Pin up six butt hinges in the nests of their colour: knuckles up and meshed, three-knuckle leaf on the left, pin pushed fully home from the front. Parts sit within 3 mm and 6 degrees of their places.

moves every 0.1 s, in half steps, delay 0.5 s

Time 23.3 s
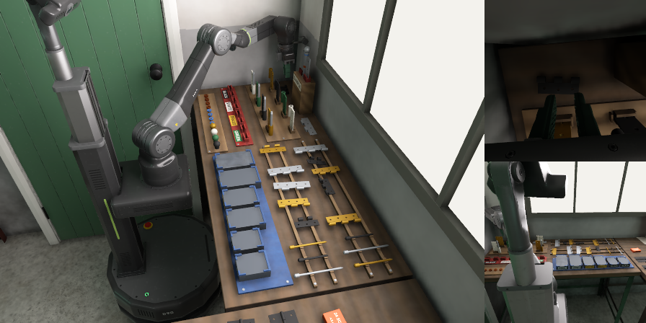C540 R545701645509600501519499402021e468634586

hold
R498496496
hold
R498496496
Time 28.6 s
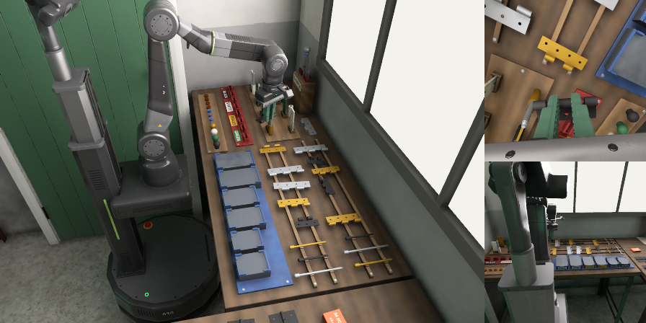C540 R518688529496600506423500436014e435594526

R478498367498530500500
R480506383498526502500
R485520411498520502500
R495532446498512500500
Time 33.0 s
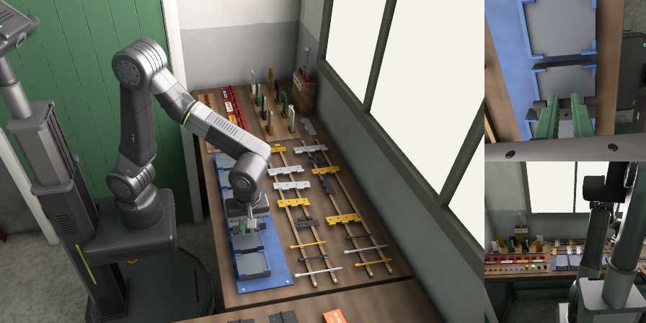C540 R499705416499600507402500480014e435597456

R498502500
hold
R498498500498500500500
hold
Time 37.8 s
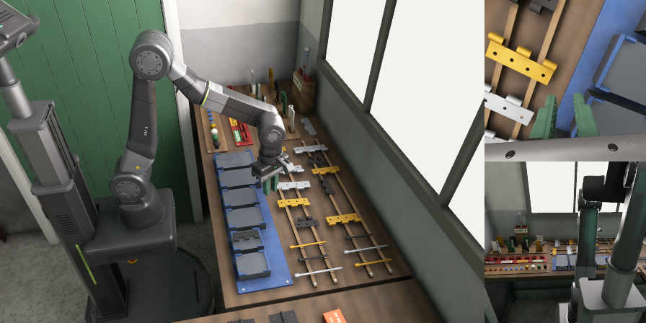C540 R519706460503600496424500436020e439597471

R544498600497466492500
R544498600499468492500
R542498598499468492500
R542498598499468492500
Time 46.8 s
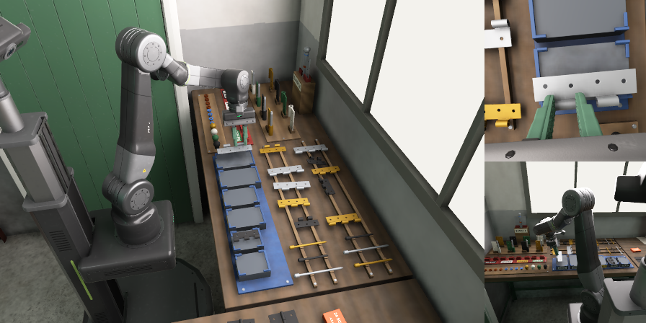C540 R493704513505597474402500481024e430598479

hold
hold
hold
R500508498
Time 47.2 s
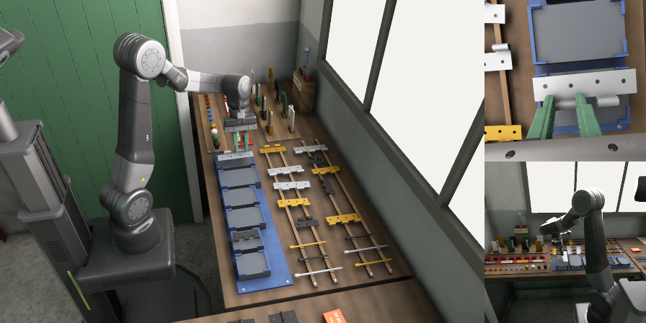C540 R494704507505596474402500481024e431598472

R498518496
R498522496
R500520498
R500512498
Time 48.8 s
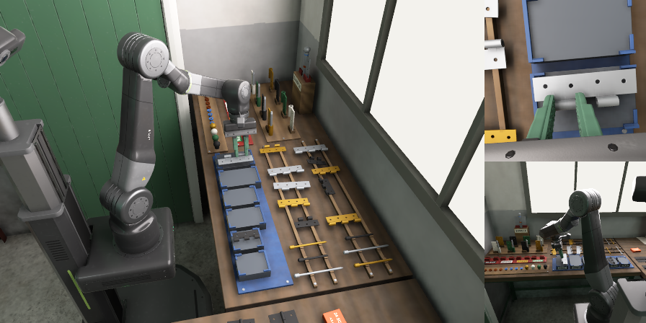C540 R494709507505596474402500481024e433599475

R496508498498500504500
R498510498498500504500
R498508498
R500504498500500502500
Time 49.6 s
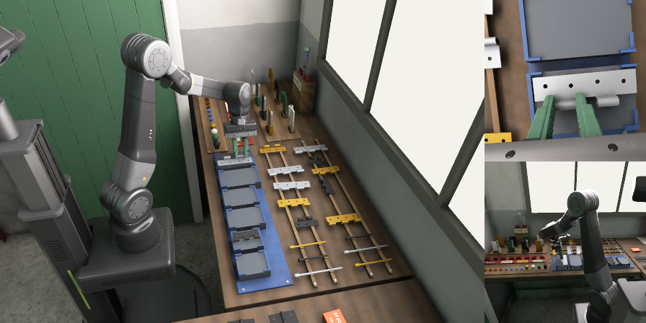C540 R493712507502596472402497481024e434600476

R502502498
R500502498500500498500
hold
hold
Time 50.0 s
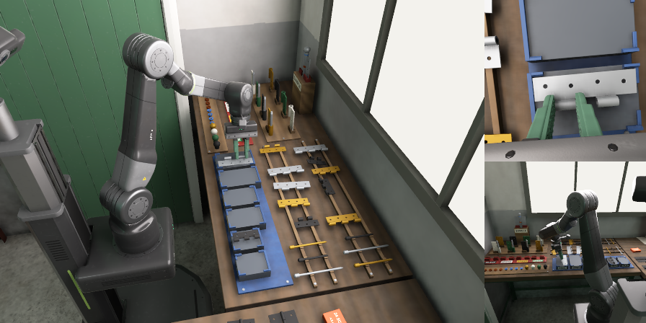C540 R494712507502596473402497481024e435601477

R500498498
hold
hold
hold
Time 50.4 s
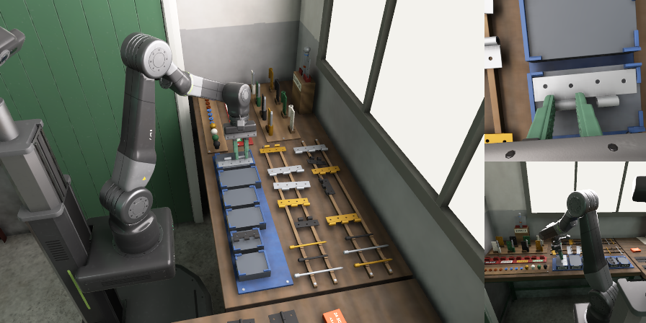C540 R494713507505596473402500481024e434600477

R500500498500500500510
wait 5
R500494500
R498482504
R508474501
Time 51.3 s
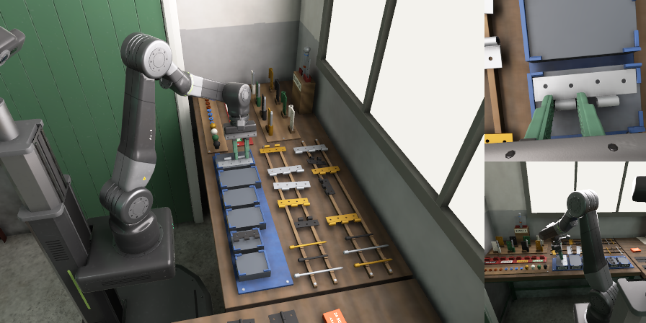C540 R494713507505596473402499481034e434600477

R535472488
R568476473500500498500
R594486458
R609496449
R615500444
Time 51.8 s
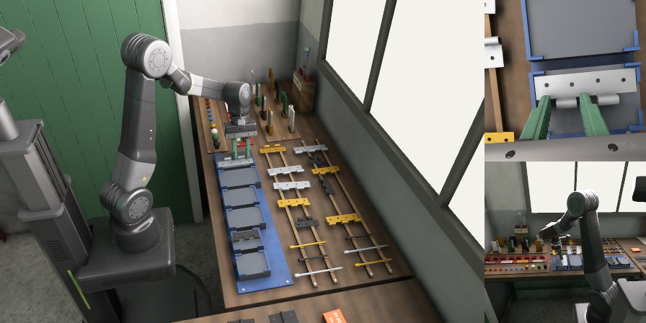C540 R494712507505596473402499481034e434600476

R615498444498498498500
R615498444
R615498446
R615498446
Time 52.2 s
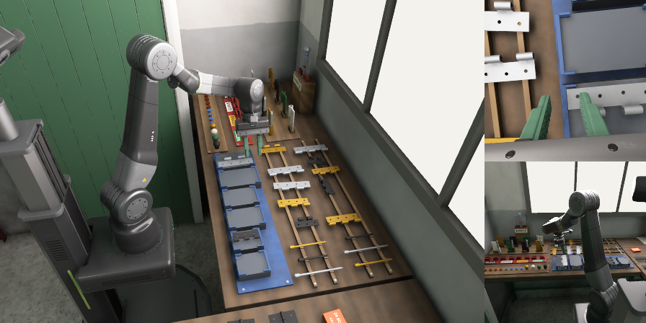C540 R508706503505596473402500481034e439602475

R611498446498500498500
R596498452
R575500464
R548504477
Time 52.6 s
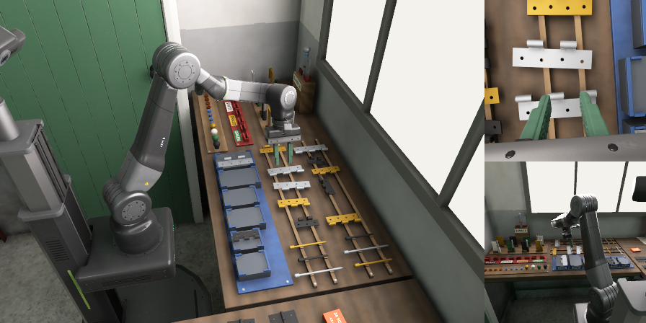C540 R533706491505596472402500481034e455608475

R527508487
R509504493
hold
hold
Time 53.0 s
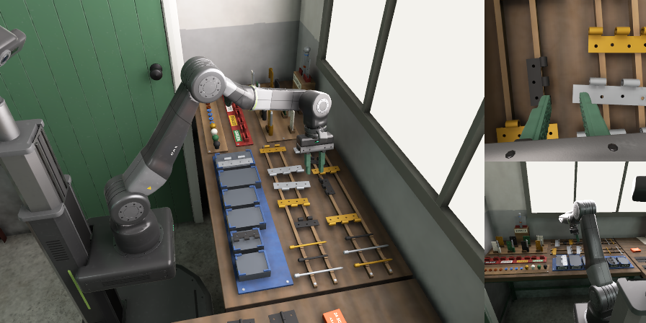C540 R558706479505596471402500481034e471618474

hold
hold
R498498500500500500487
hold
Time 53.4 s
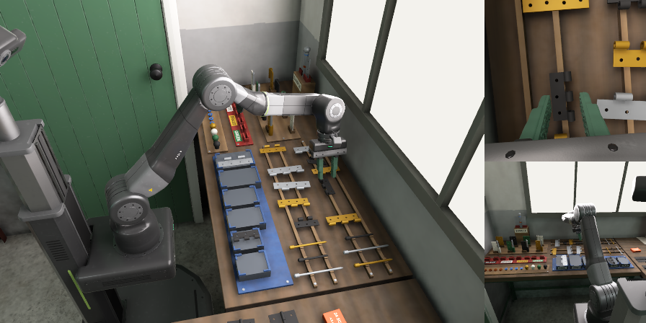C540 R565708476505596471402500481034e477622473

hold
hold
hold
R498508498
R496518496
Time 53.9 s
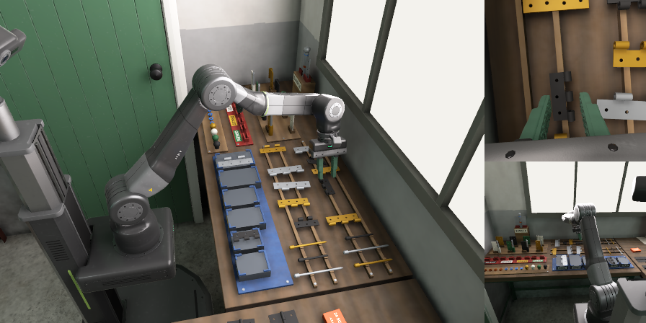C540 R565708476506596471402500481034e477622473

R494532497
R492540497500498500500
R494536497
R498526498
R500512498
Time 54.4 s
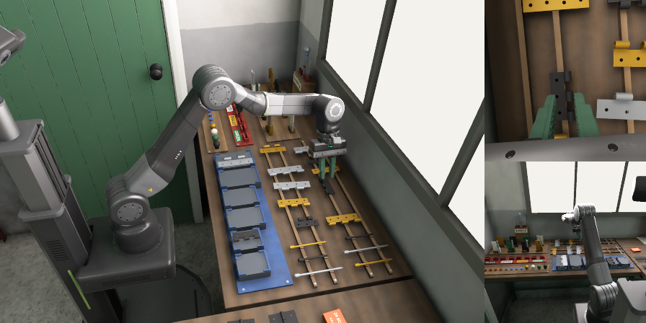C540 R565708476506596471402500481021e477622473

R498502498
hold
hold
R498500500500500500479
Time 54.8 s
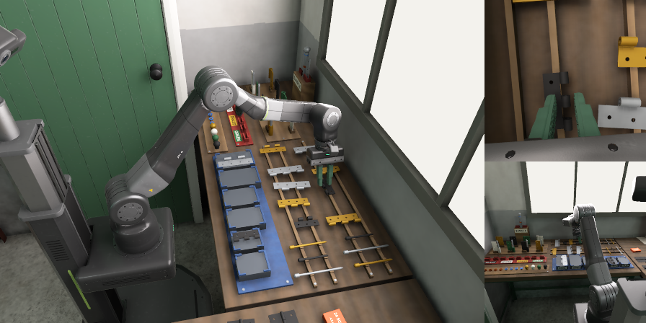C540 R564716475506596471402500480021e478623474

hold
hold
hold
R498498498
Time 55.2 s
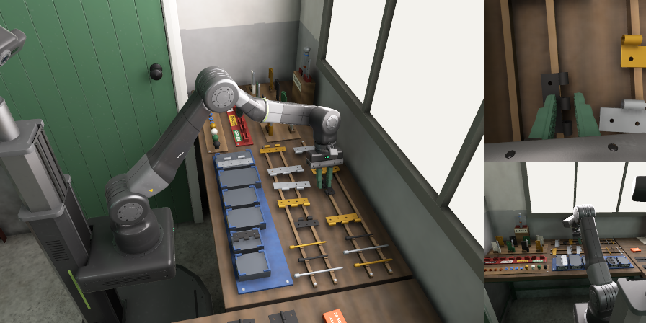C540 R564718475506596471402500480021e478624474

R498488498
R498474498
R491456487500494500500
R479442470500484500500
R458452444500470500500
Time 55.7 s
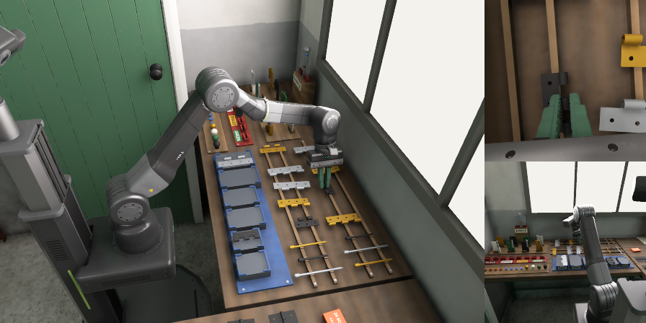C540 R564718475506596471402500480010e479624474

R437478416500454500500
R426494401500446500500
R423498399498444500500
R425498401498444500500
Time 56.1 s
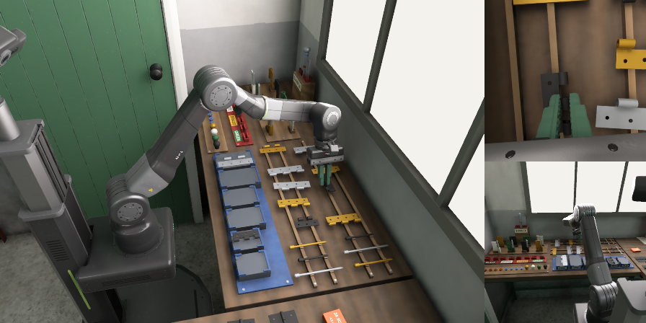C540 R563713474506596471402500478010e476622473

R426498403500444500500
R424498401500446502500
R424498401498446502500
R424498403498444500500
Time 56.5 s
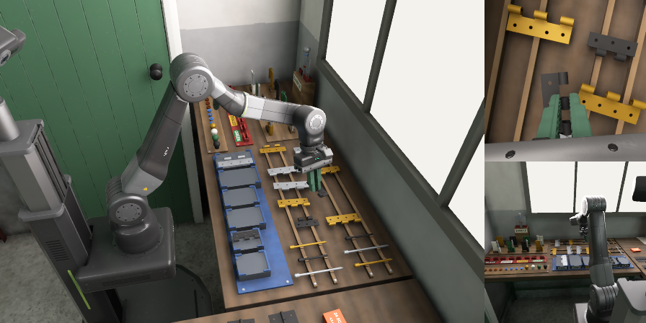C540 R551707458515596475414500448010e461608462

R422498403498444500500
R422498403498444500500
R424498405498444500500
R431498415498448502500
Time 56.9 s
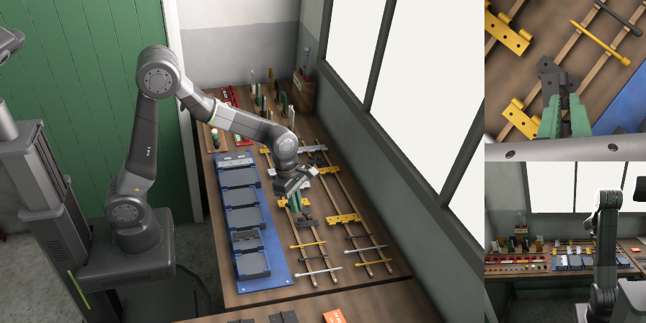C540 R537707439524596482440500420010e445598449

R440500426498456502500
R458506448498468502500
R477512472500482502500
R491510489500492500500
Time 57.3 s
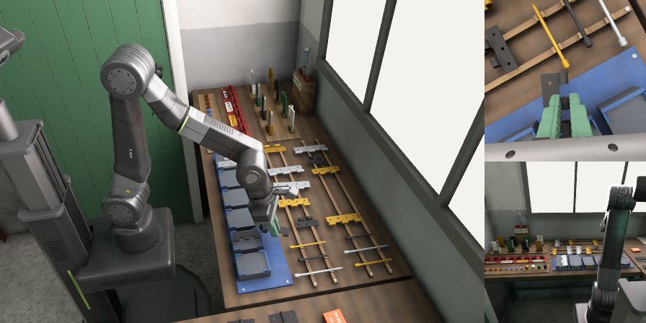C540 R518707414530595495483500401010e431594441

R498504498
hold
hold
hold
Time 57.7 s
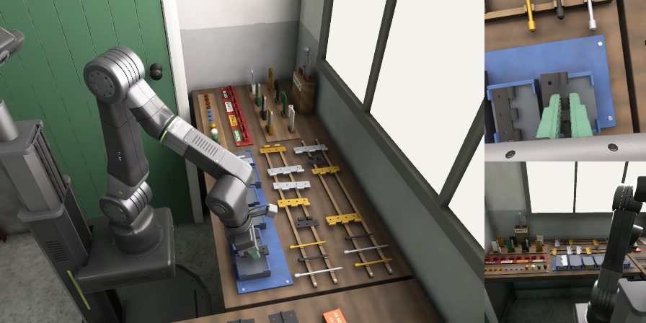C540 R505707398530595504516499401010e427594436

hold
hold
R500498502
hold
hold
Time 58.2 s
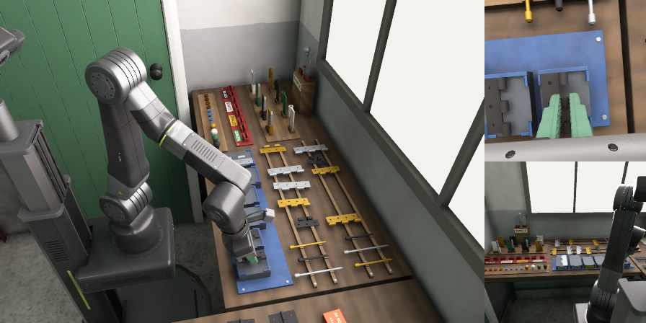C540 R504709397530595505519499402010e428594435

R498500502
R498504502498500504500
R496508500499500506500
R496510500499500508500
R496508500499500506500
R498506502498498504500
R500504502
R504502502500500500500
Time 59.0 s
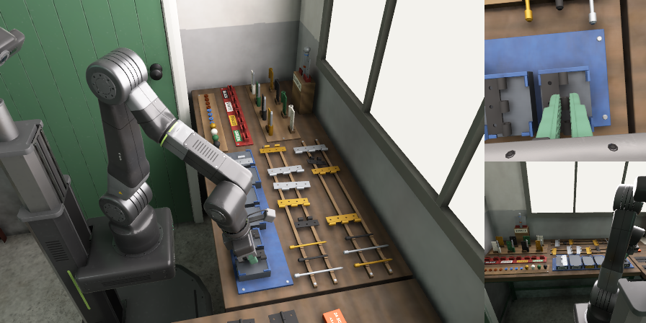C540 R504710397528596505519499402010e428594435

R504502502502500496500
R502502502501500494500
R502502502501500492500
R500504502501500494500
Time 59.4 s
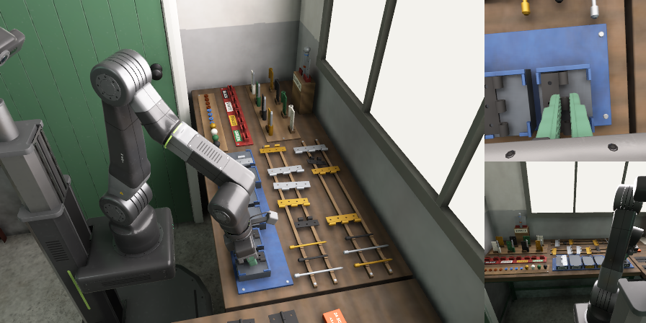C540 R503711397524597504520499402010e430595435

R500502502500500496500
hold
hold
R500502502500500500511
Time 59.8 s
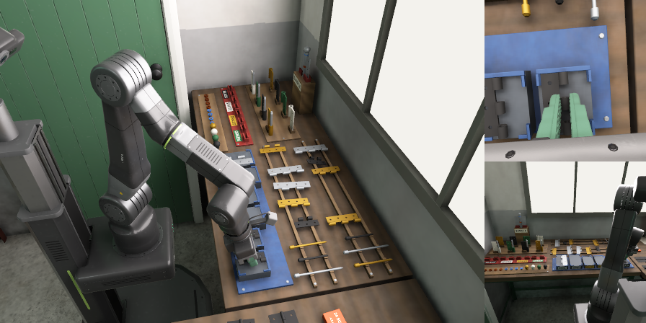C540 R504712397526596505520499402010e431595434

hold
hold
hold
R500496502
R500484502
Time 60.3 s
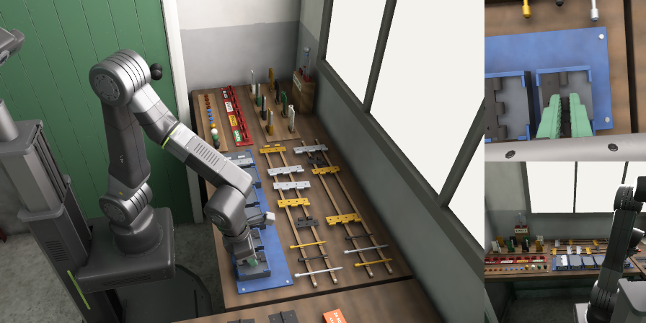C540 R504712397529596505520499402010e430594434

R509472511
R527470531
R548478555
R566490576
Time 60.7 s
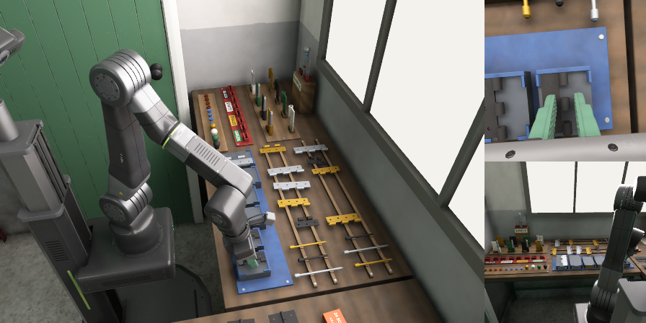C540 R504712397529596505520499402021e430595434

R577498587
R580502590502500500500
R578500591
R577500589
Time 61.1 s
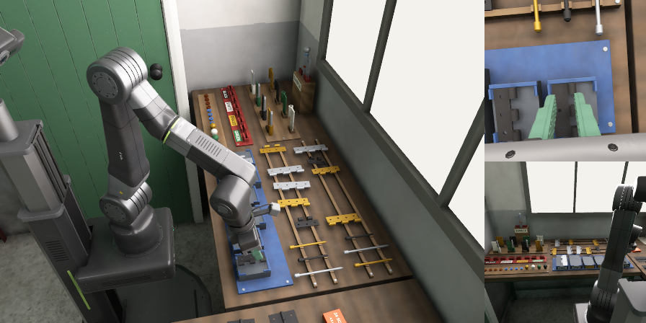C540 R508707401529596505520499402021e428594436

R573500583
R564500572
R548500553502500498500
R528504533
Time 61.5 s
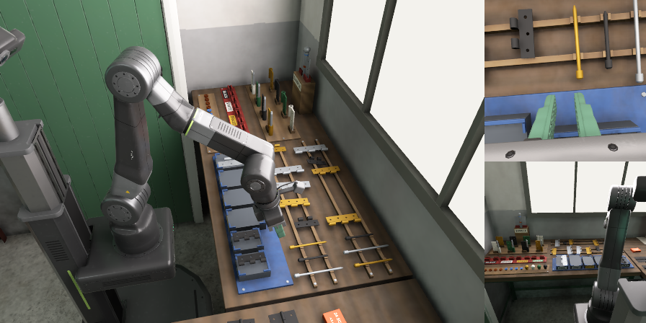C540 R525706420528596505520499402021e436595440

R514506517
hold
R498500500
hold
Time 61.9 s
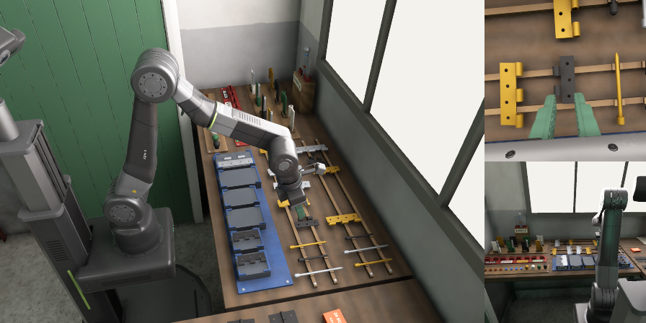C540 R540707437528596505520499402021e446599445

hold
hold
hold
hold
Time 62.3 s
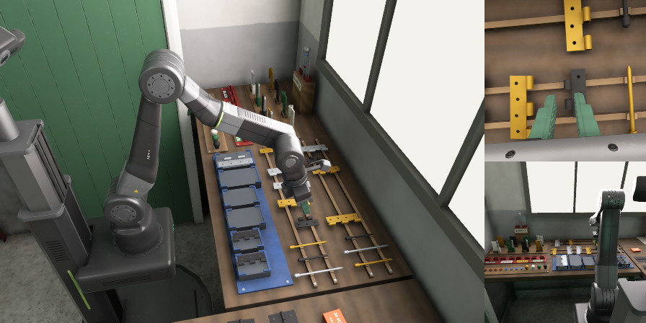C540 R543708441529596505520500402021e450600447

R496498498
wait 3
R494512497500502500500
R489528495500504500500
R489536495500504500500
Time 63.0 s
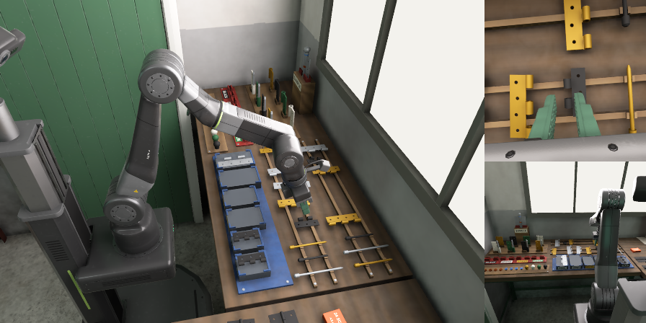C540 R543708440529596506520500402021e449600447

R492536497500504500500
R496530498
R498520500
R498510500
hold
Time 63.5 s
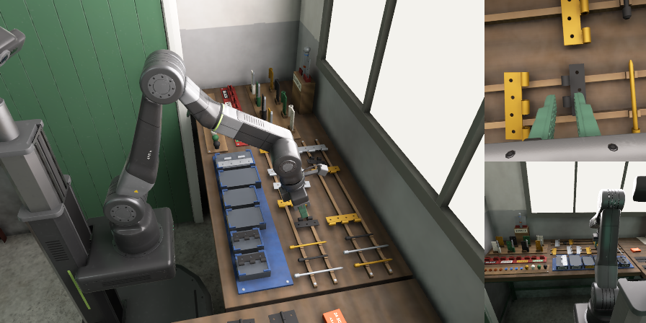C540 R542711440529596505518500402021e450601447

R498500500
hold
R498500500500500500479
hold
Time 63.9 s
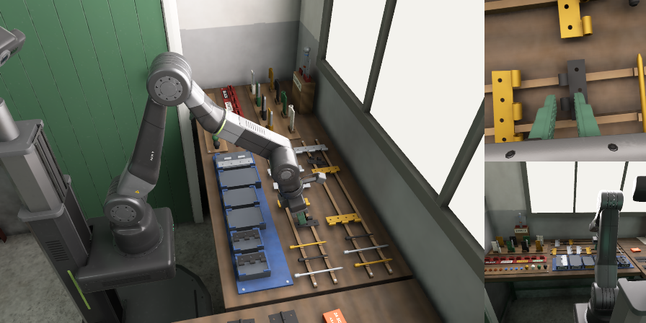C540 R541718439529596505516500401021e454602447

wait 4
R498498500
R498484500
R494466499
R475450489
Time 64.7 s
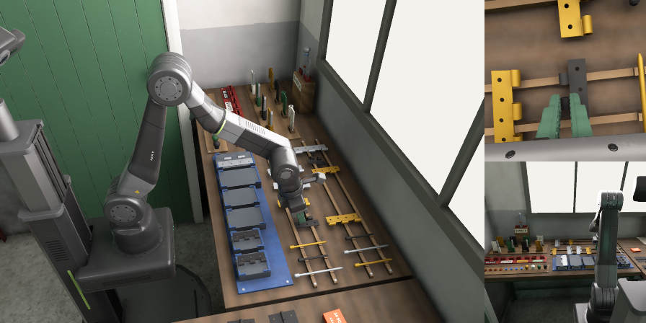C540 R541718439529596504516500401010e454602447

R449444475
R415462456500498498500
R392486443
R381498438500498500500
R383500440500498502500
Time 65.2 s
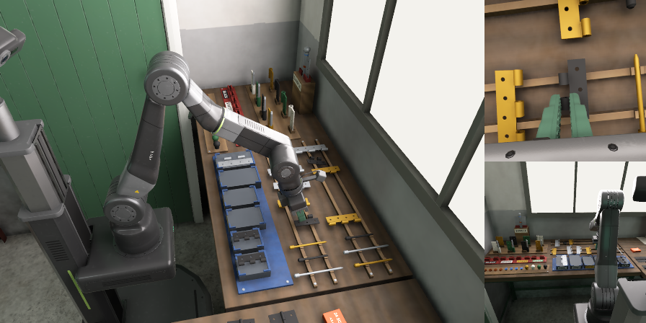C540 R541715439529596505516500401010e452601447

R394500447498498502500
R411502453498498502500
R438506468
R464508482
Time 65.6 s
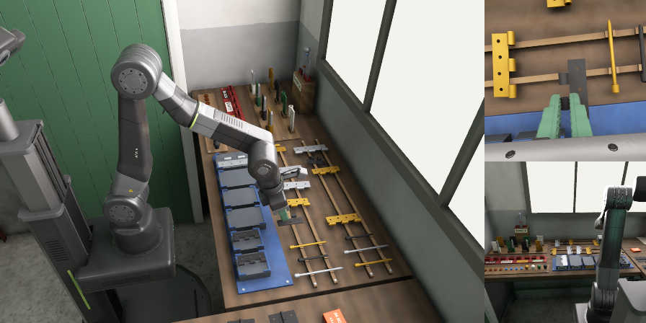C540 R524707430530595505517500401010e434595443

R485504491
R496500498
hold
hold
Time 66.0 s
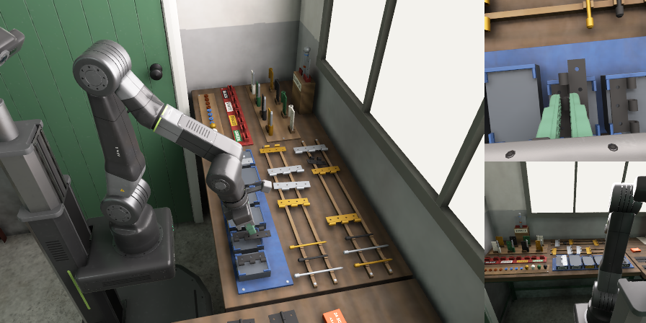C540 R503707419529595505519500402010e417592442

hold
hold
hold
R502500502
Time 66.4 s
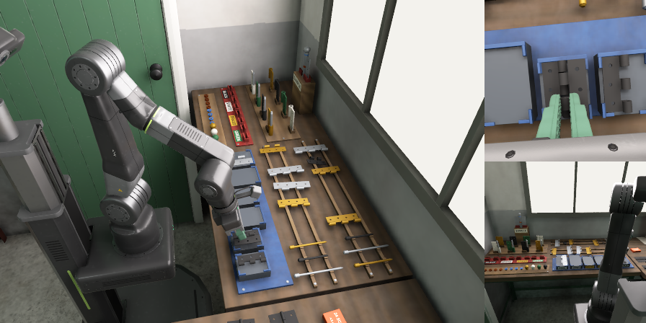C540 R496708416529596505519500402010e415592442

hold
R500500500
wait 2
R498500500500498498500
R498504500
R498506498
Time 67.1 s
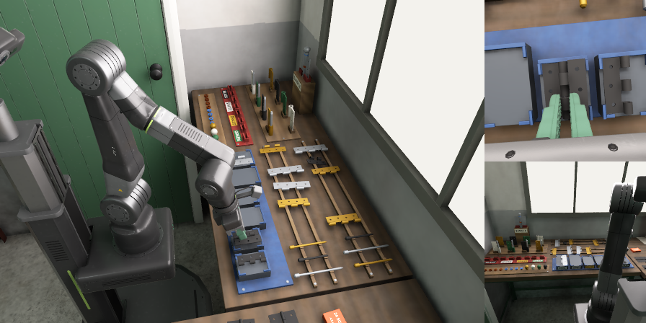C540 R496708416529596505519500402010e415592442

R498506500
R500504500
R502504502
R504504502
R504502502
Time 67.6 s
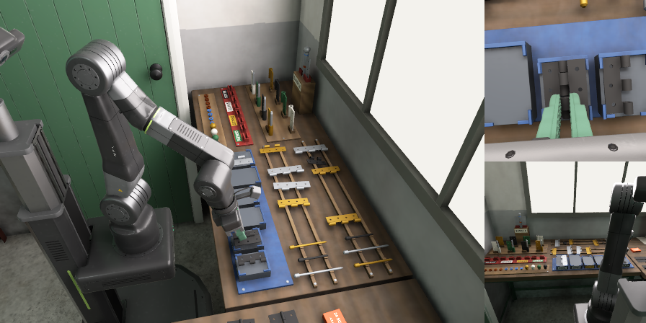C540 R496709416529595506520500402010e415592442

hold
R504500502
R502500502500500500500
R498502500
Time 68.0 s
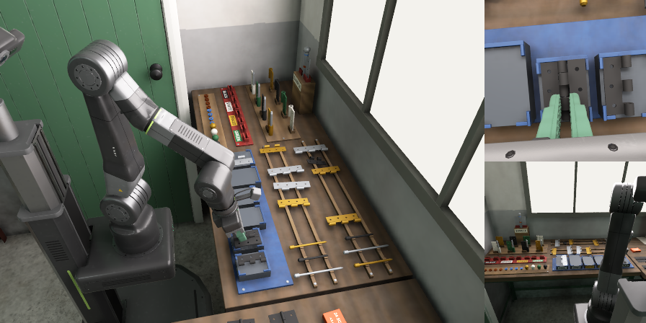C540 R496710416529595506520500402010e416592442

R496502500500500502500
R496502500499500506500
R498504500499500506500
R498506500499500506500
R500504500
R504502502
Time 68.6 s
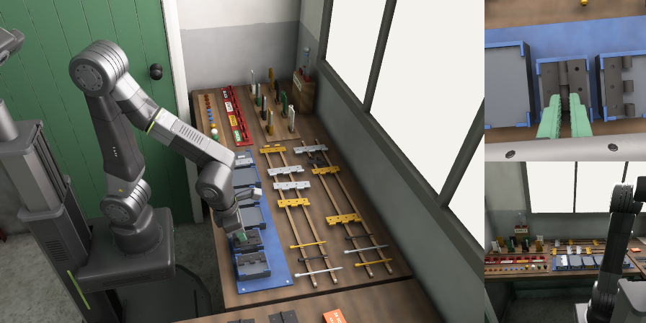C540 R496710416529596506520500402010e417592442

R506500501500500498500
R502502502502500496500
R502504502501500492500
R500504500501500492500
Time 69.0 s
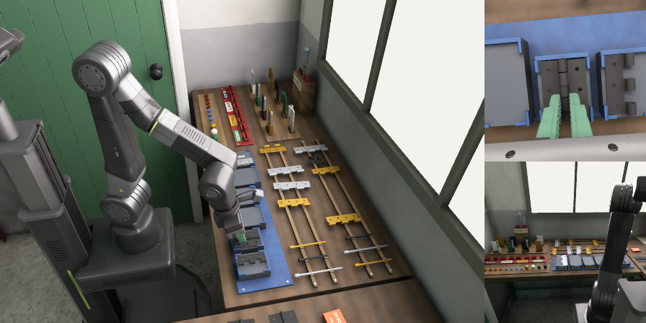C540 R496711416525597505520500402010e419592441

R500504500
R500504500500500498500
hold
hold
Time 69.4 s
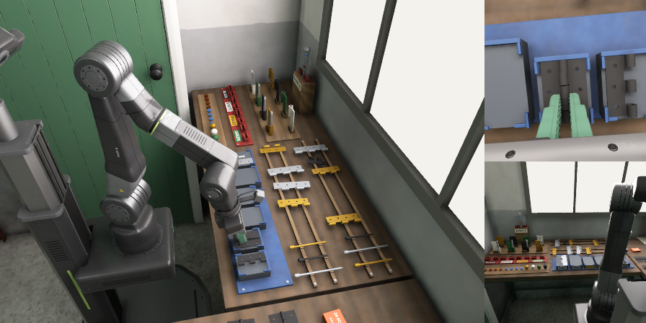C540 R496712416525597505520500402010e419592441

R500500500
hold
hold
hold
